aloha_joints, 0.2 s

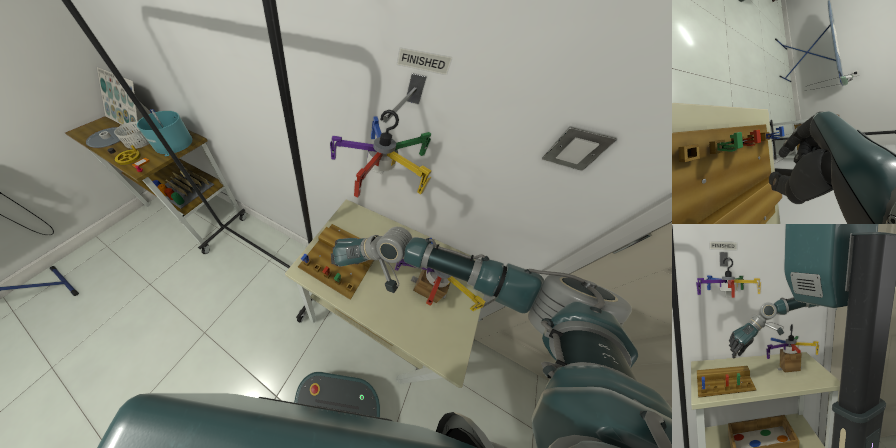R joints 53 39 -86 100 76 -32 -66, 475 31 142, 44 17 -88, -32 95 2, 11, tips 15 28 124, 15 65 125, 6 44 74, -10 40 66, -22 39 60. Torso joints 841. Base. Camera 127 6 788, 60 8 -80, 13 -99 0
[0.918, 0.679, -1.504, 1.738, 1.326, -0.550, -1.153, 0.12, 0.015, 0.028, 0.124, 0.015, 0.065, 0.125, 0.006, 0.044, 0.074, -0.010, 0.040, 0.066, -0.022, 0.039, 0.060, 0.841, 0.000, 0.000, 0.000]

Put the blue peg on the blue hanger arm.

[0.811, 0.574, -1.425, 1.741, 0.862, -0.576, -0.699, 0.12, 0.015, 0.028, 0.124, 0.015, 0.066, 0.125, 0.006, 0.043, 0.074, -0.010, 0.040, 0.066, -0.021, 0.039, 0.060, 0.841, 0.000, 0.000, 0.000]
